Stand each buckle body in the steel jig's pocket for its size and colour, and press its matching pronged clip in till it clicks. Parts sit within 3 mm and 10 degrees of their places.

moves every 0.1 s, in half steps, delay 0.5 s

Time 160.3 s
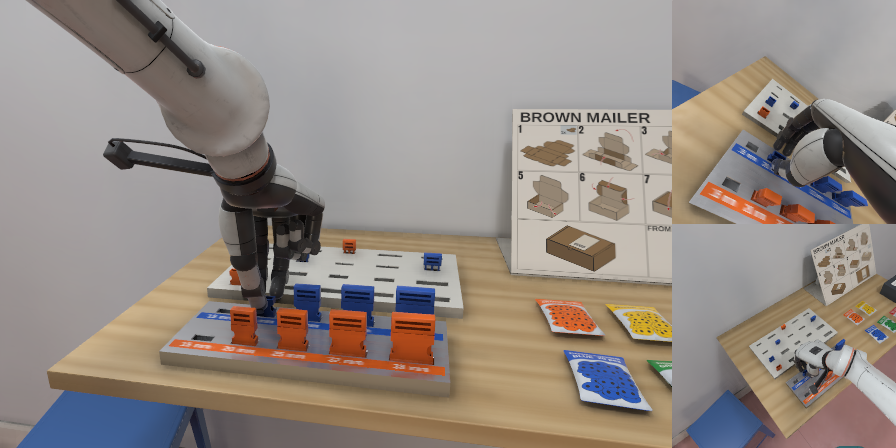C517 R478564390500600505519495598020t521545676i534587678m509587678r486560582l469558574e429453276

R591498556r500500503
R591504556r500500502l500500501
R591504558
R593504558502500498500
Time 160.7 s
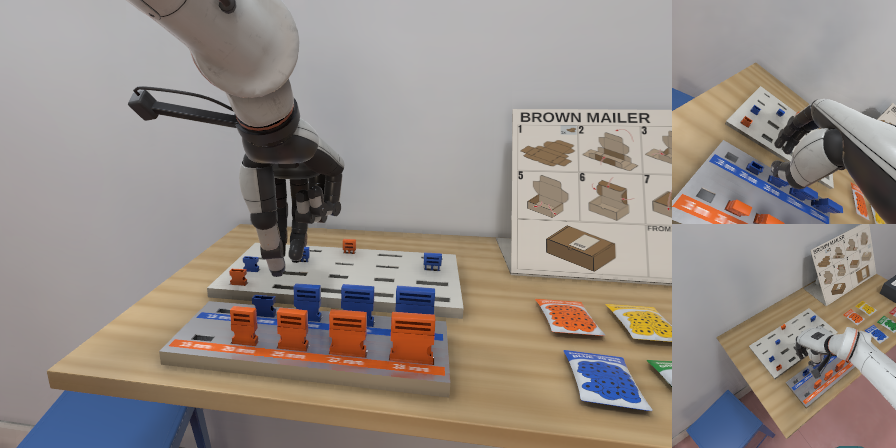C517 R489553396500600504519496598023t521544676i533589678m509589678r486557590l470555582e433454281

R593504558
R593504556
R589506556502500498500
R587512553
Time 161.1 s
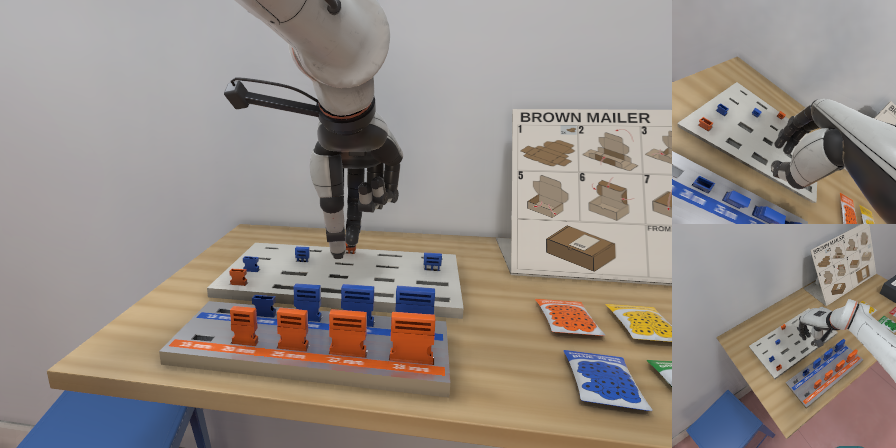C517 R509553408500600503519497598023t521544676i533589678m509589678r486557594l469555584e446460296

R575520549
R554526533
R529528518
R510518507
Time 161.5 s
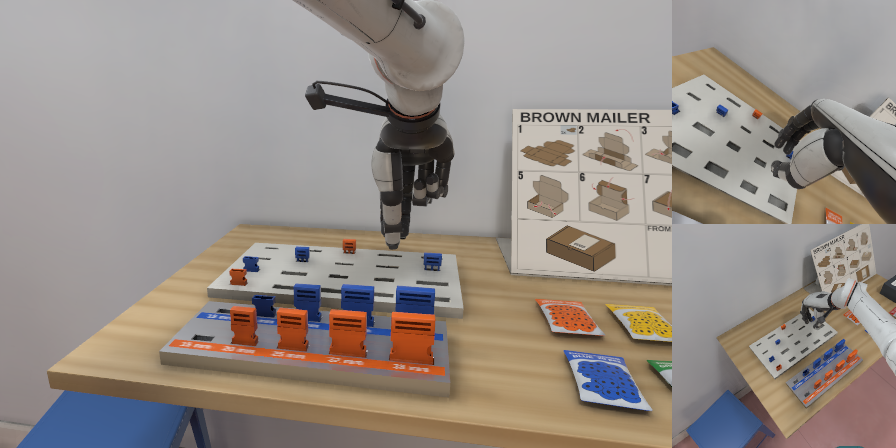C517 R529555420499600502519498598023t521544676i533589678m509589678r486557594l469555584e461472310

R500508502
hold
hold
hold
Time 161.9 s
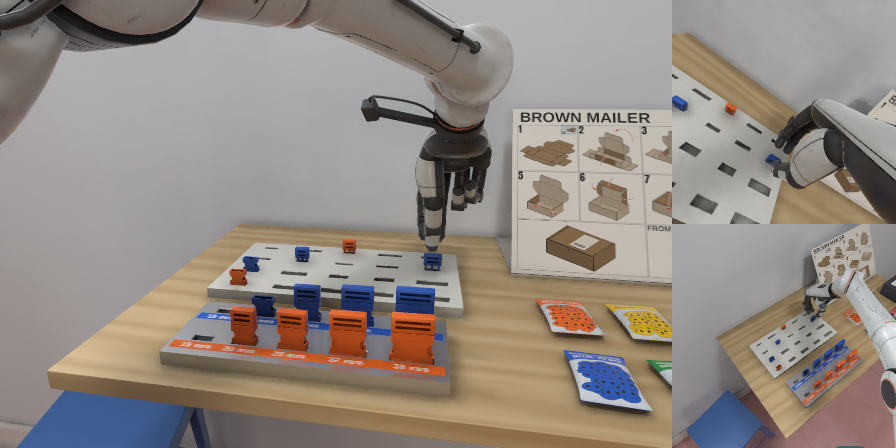C517 R542560428499600502519498598023t521544676i533589678m509589678r486557594l469555584e471484318

hold
hold
hold
R496496498
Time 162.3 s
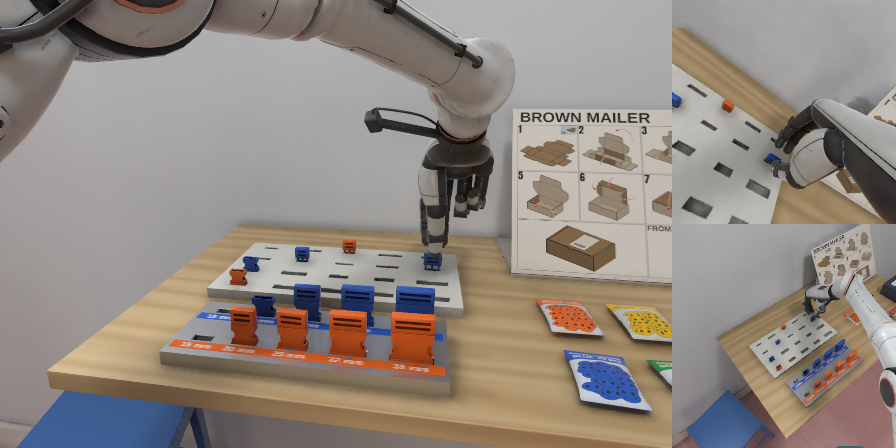C517 R542562428500600503519497598023t521544676i533589678m509589678r486557594l469555584e471484319

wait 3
R498506500
R498516500
R498522498
R498520498t500502500i500498500m500497500
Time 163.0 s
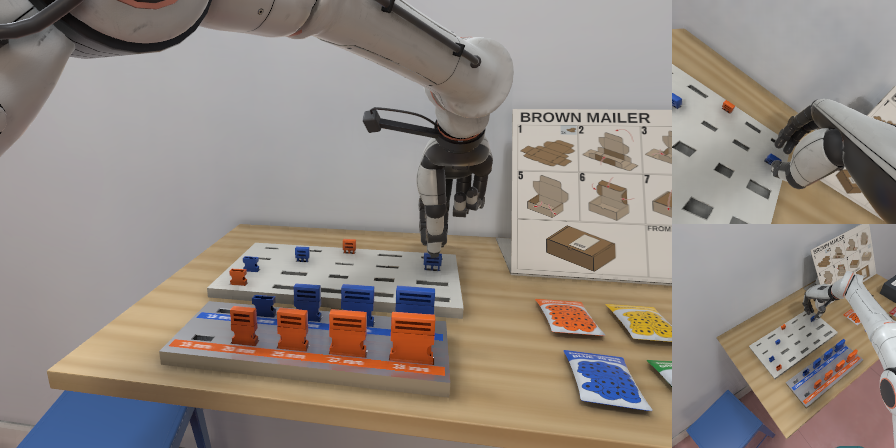C517 R542562428500600503519497598023t521544676i533589678m509589678r486557594l469555584e471484318

R498514498t500505500i500496500m500495500
R498510498i500496500m500495500
Rt500504500i500496500m500495500
Rt500504500i500496500m500495500
Rt500504500i500496500m500495500
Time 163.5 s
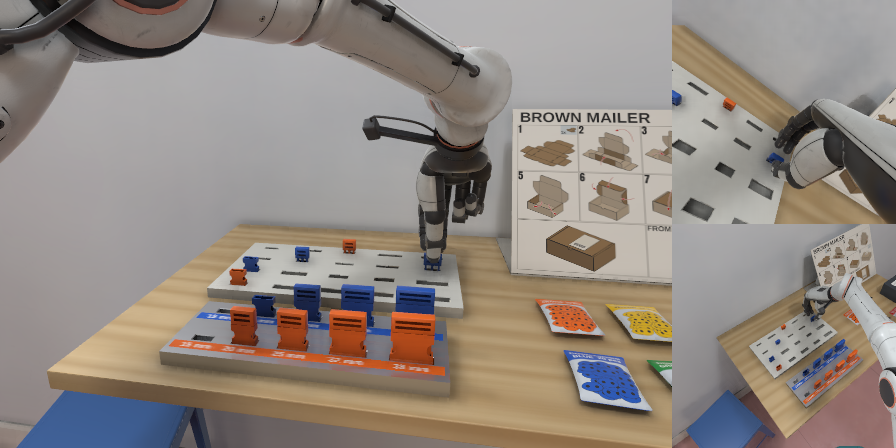C517 R542565428500600503519497598023t521544676i533589678m509588678r486557594l469555584e471485319

Rt500504500i500495500m500494500
Rt500499500i500495500m500500499
Rt500504498i500499499m500498498r500500499
Rt501510497i499499499m499497498r500500496l501500497
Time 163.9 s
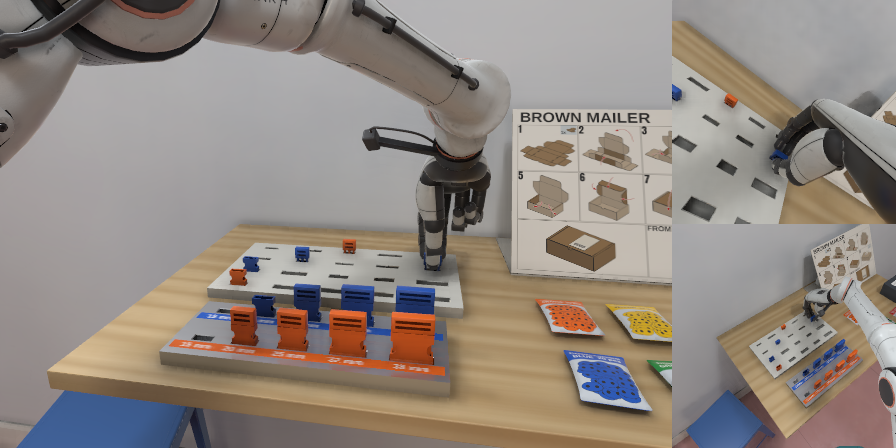C517 R542568428500600503519497598012t522550676i533584678m509582678r486557594l469555584e471485319

Rt501515495i499498498m499494497l501501496
R498494500t501513496i499495498r500500496
R498484500m500493497r500500496l501501496
R494470496r500500496
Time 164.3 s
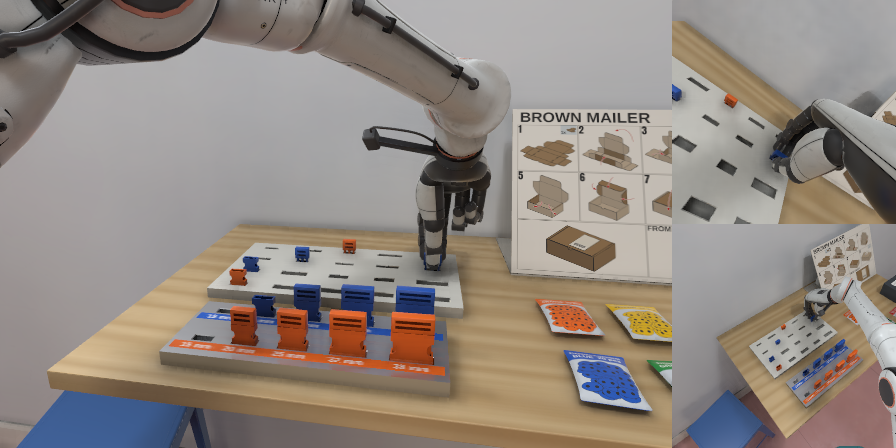C517 R542567428500600503519497598009t521549677i534579678m509579678r486557594l469555584e471485319

R477462487r500501496l501501497
R456464473r499501496l500501497
R432470460
R417474449r499501496l500501497
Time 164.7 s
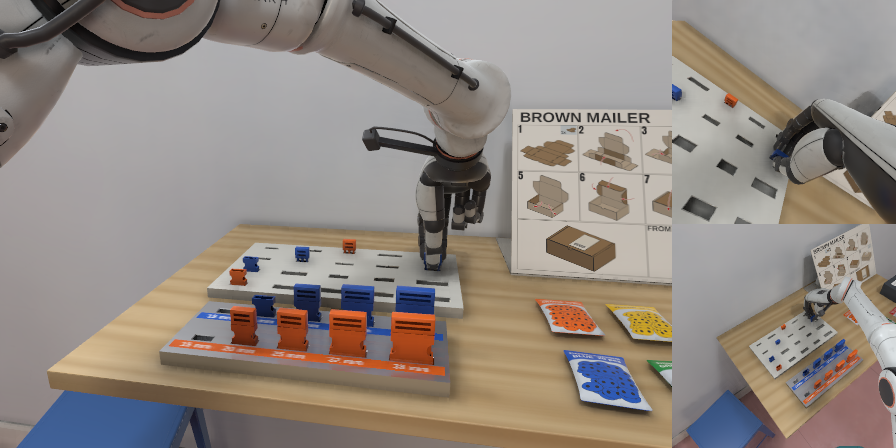C517 R542567428500600503519497598006t522552676i533581678m509579678r486557589l470556580e471485319

R407478444
R405482444r500501497l500501497
R405486444r500502498
R407486446500498500500
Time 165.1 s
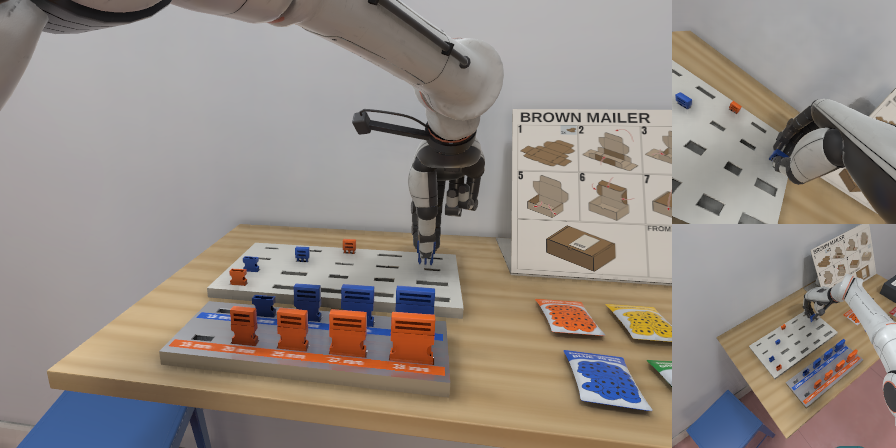C517 R535560425500600504519496598006t522552676i534581678m509579678r486558584l470558576e464475313

R407484444
R405484444
R407486446
R409490446
